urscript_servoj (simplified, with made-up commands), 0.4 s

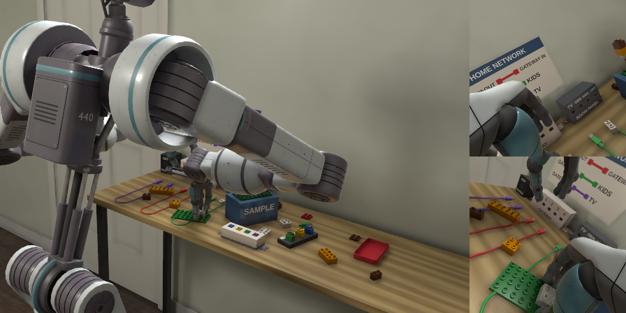R joints 74 25 -96 111 18 -68 78, 551 123 808, 1 5 -100, 93 37 3, 42, tips 21 26 153, 30 92 155, 6 85 152. L joints 24 53 -21 115 35 -40 26, 666 281 920, 33 -18 -93, -90 24 -36, 45, tips 22 -25 153, 30 -91 155, 6 -90 154. Torso joints 530. Base. Camera -745 -894 1547, 79 53 -31, 57 -82 5
right: servoj([1.2859, 0.4441, -1.6827, 1.9301, 0.3219, -1.1896, 1.3569])
right: rq_move(164)
right: set_thumb([0.021, 0.026, 0.153])
right: set_index([0.030, 0.092, 0.155])
right: set_middle([0.006, 0.085, 0.152])
left: servoj([0.4119, 0.9242, -0.3719, 2.0152, 0.6089, -0.7027, 0.4599])
left: rq_move(158)
left: set_thumb([0.022, -0.025, 0.153])
left: set_index([0.030, -0.091, 0.155])
left: set_middle([0.006, -0.090, 0.154])
set_torso([0.530])
set_base([0.000, 0.000, 0.0000])

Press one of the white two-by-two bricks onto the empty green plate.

right: servoj([1.2937, 0.4452, -1.6743, 1.9416, 0.3431, -1.2099, 1.3502])
right: rq_move(165)
right: set_thumb([0.021, 0.030, 0.153])
right: set_index([0.030, 0.090, 0.155])
right: set_middle([0.006, 0.093, 0.156])
left: servoj([0.4132, 0.9229, -0.3721, 2.0157, 0.6081, -0.7040, 0.4602])
left: set_index([0.030, -0.091, 0.154])
left: set_middle([0.006, -0.091, 0.154])
set_base([0.000, 0.000, -0.0002])
